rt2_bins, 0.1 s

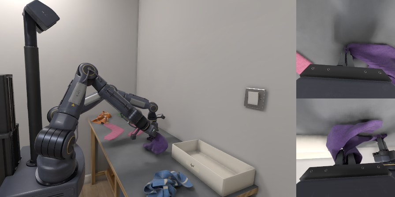R 580 -78 864, 73 13 -67, -18 98 0, 12. L 656 134 776, 2 0 -100, -13 -99 0, 3. Base. Camera 94 -906 1231, 44 89 -14, 90 -44 4

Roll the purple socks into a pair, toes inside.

0 128 128 128 128 128 128 228 128 128 128 128 128 128 255 128 128 128
